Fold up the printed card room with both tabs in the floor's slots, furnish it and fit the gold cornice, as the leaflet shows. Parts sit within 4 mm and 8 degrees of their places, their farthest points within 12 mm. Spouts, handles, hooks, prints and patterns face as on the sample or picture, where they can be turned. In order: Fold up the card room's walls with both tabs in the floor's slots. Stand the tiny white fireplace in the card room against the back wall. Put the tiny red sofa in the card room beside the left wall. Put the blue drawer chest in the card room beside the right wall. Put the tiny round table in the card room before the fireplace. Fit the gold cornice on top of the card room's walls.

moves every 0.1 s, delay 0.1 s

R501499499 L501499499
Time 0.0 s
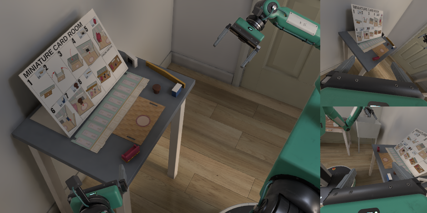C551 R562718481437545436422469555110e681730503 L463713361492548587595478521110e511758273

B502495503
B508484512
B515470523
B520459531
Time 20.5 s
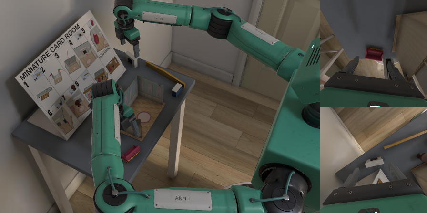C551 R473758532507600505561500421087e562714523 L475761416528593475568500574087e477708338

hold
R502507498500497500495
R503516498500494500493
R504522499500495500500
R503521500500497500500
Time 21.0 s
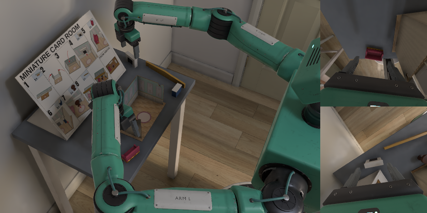C551 R473761532507600505565500424080e562716524 L475761416528593475568500574087e477708338

R502516500
R501509499
R501503499
hold
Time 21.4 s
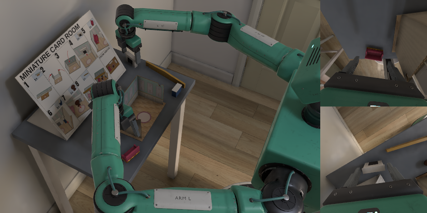C551 R474768532507600506567500426080e563719524 L475761416528593475568500574087e477708338

hold
R501499500500500500478
hold
hold
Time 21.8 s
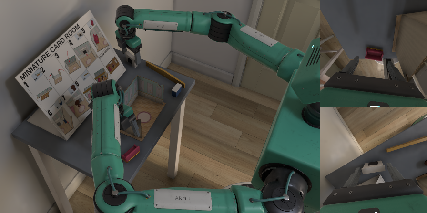C551 R474769532507600506567500426065e563720524 L475761416528593475568500574087e477708338

hold
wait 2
R502490498500498500490
R504480498500495500500
R509471496501487500500
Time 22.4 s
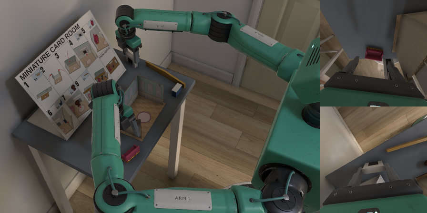C551 R474768532507600506568500426065e563719524 L475761416528593475568500574087e477708338

R513468494500478500500
R515467492500473500500
R515466492500472500500
R516466492500471500500
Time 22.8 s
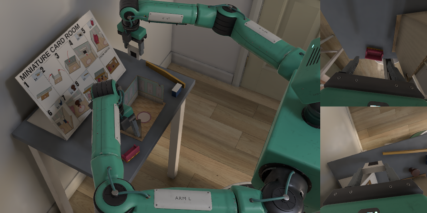C551 R478755530505600508585500448065e568714529 L475761416528593475568500574087e477708338

R515466492500472500500
R514468489500472500500
R512471484500472500500e506481503
R506478473500472500500e501480499
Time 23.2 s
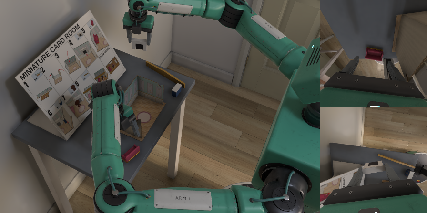C551 R484740526500600509600500492065e575705533 L475761416528593475568500574087e477708338

R501485461500472500500e495487495 L501499499
R496493451500473499500
R493498447500473499500
R491499445500473500500
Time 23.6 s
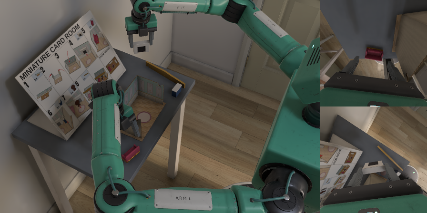C551 R485735512498600509596500528065e573702532 L475761416528593475568500574087e477708338

R492499445499473500500
R493499445499473500500
R492500446500473500500
R492501446500474501500
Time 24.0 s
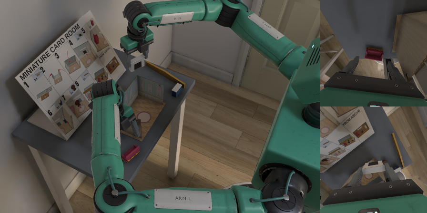C551 R481735486495600507574499567065e563702523 L475761416528593475568500574087e477708338

R493504447499475501500
R495519457499480500500
R496536470500486500500
R498548485500493500500
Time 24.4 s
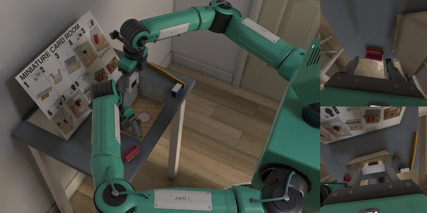C551 R478741466493600504549500587065e556706516 L475761416528593475568500574087e477708338

R500548495
R502540500
R502527500
R501513500
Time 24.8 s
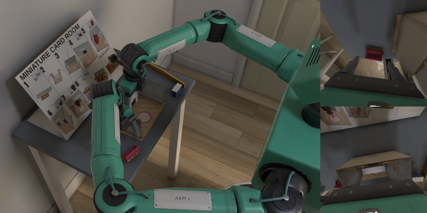C551 R477758463493600504545500589065e556713516 L475761416528593475568500574087e477708338

R501503500500499500500
hold
hold
hold
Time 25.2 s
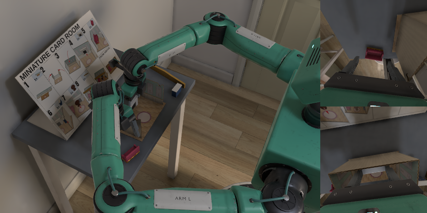C551 R478761463493600504545500590065e556715517 L475761416528593475568500574087e477708338

hold
hold
R501499501
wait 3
R498504501
R496509502500501501500
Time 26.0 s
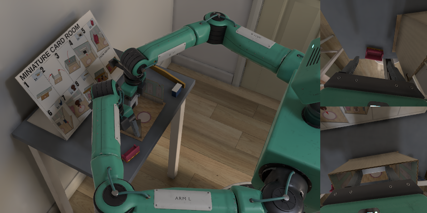C551 R477761464493600504545500589065e556715517 L475761416528593475568500574087e477708338

R495512503
R496512503
R498510501
R500506500
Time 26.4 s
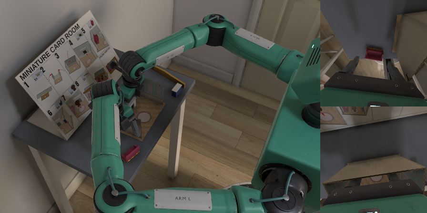C551 R475767465492600504545500589065e555718516 L475761416528593475568500574087e477708338

R501502500
R502501500500500500510
hold
hold
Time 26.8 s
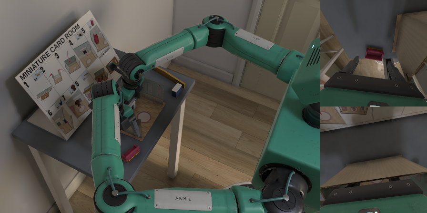C551 R475768465492600504545500589068e555718516 L475761416528593475568500574087e477708338

hold
hold
hold
R501491500 L503508499500501500495e500498503
R502482499 L505518498500501500493e500497503
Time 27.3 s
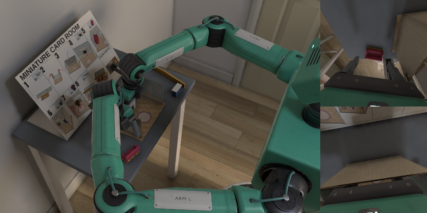C551 R475767465492600504545500589075e555718516 L475763416528593475568499573082e477707338

R502474499 L506523496500501500500e500501500
R502470499 L506523496
R501463500 L504517497
R501461500 L503510498500500500478
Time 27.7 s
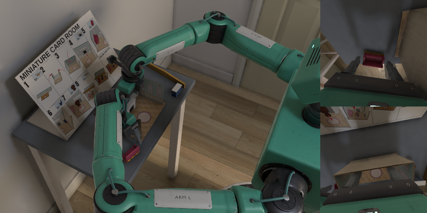C551 R476757465492600504545500589075e555714516 L477771415527593475569500573080e477708338

R501467500 L502504499
R501478499
R501489500
hold
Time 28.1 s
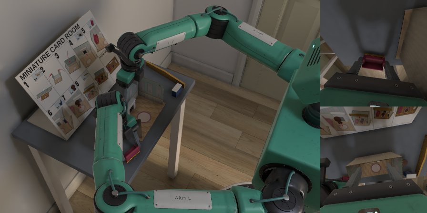C551 R476745464492600504545500589075e555707515 L477773415527593475569500573064e477709338

L501501500500500500490
hold
R502499501 L502500500
R509499504499500499500 L502493499500501500500
R518499509499501498497 L505482497500503500500
R530499516498501497500 L512469494500509501500
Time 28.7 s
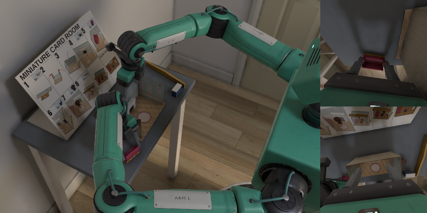C551 R477745465493600504545500589075e556707516 L477772415527593474569499572064e477709337

R540498522498502496500 L519460490500516501500e503472497
R545499525497502495500 L523455488499521500500e506458498
R546499525497502495500e534502528 L525454491499523500500e509453502
R546500525497502494500e537492527 L528463506499524500500e511456518
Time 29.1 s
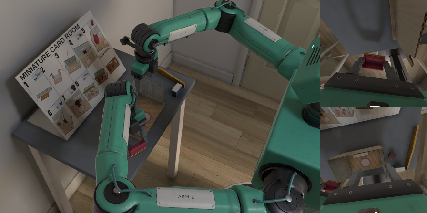C551 R494745475499600500548500588072e570708530 L485755411519593469585500553064e480692335

R546500525497502494497e538492525 L529473522499525500500e511465534
R545503525496502494500e538500523 L527486537499524500500e510479548
R543510523496503494500 L524496545500523499500e511488554
R533522517497503493500 L519502548500523499500e512495555
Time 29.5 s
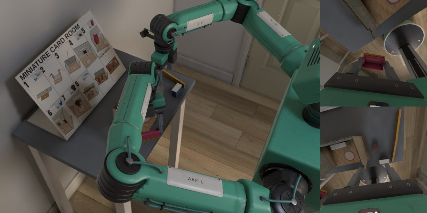C551 R510745485505600496550501586069e583706538 L495745419508593464597501524064e483682348

R521531510497502494500 L512505546501524500500e512501551
R510530503497501495500 L492514537501525500500
R504522500 L472522526501525500500
R500511498500501499500 L459526516501523500500
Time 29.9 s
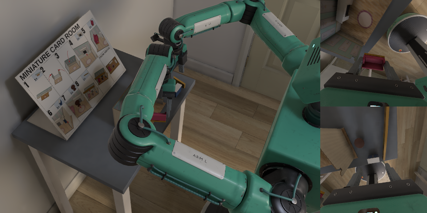C551 R520758490514599491553500585069e591714543 L497749440494593463599500484064e487684370

L457526511501520500500
L466520507501515500500
L476513504501511501500
L487506501
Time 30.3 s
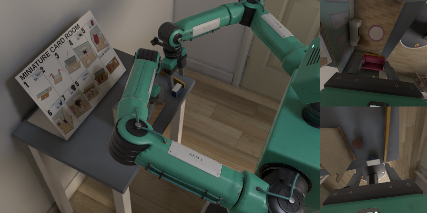C551 R520760490514599491554500584069e591714543 L482758444486593466592499461064e486690372

L495502499
L500500498500500500500
hold
hold
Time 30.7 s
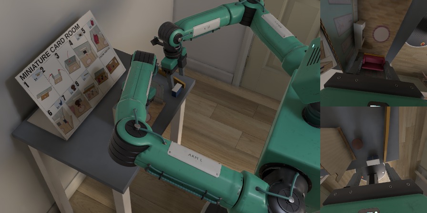C551 R520760490514599491554500584069e591714543 L479760445483593467590500456064e485691372

hold
R500499498
hold
R500499498
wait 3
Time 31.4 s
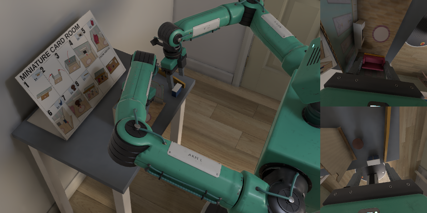C551 R520760490514599491554500584069e591714543 L479760445483593467590500456064e485691372

L498508497
L496517496
L495523496500501500500
L496522497
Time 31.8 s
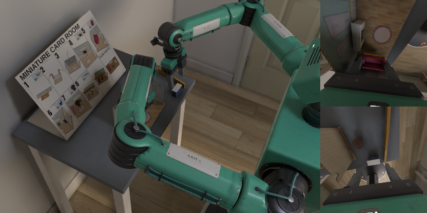C551 R520760490514599491554500584069e591714543 L478765444483593467590500456064e485693371

L498517498
L499511499501500500500
L500505499
L501501498500500500510
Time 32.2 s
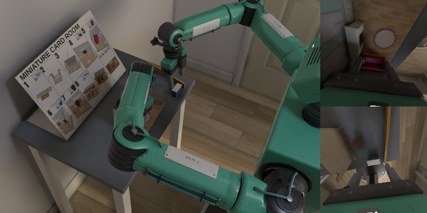C551 R520760490514599491554500584069e591714543 L476772444483593467590500455064e484697372

hold
hold
hold
hold
L500499499
